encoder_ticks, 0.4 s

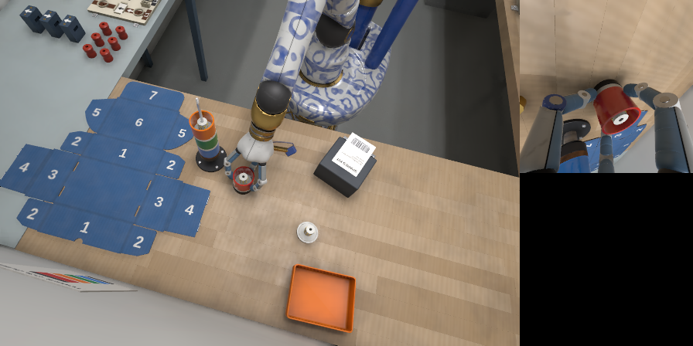R joints 13 19 12 121 -15 16 13, 546 -25 32, 42 -2 -91, 91 -4 42, 50, tips 0 -24 146, 32 18 146, -32 19 146. Torso joints 415. Base. Camera 797 107 718, -37 -14 -92, -46 88 5
2201,2267,2186,3422,1876,2229,2198,50,0,-24,146,32,18,146,-32,19,146,415,0,0,2048

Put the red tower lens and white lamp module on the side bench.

2202,2266,2186,3423,1876,2229,2198,63,0,-29,145,39,22,147,-39,23,147,415,0,0,2048
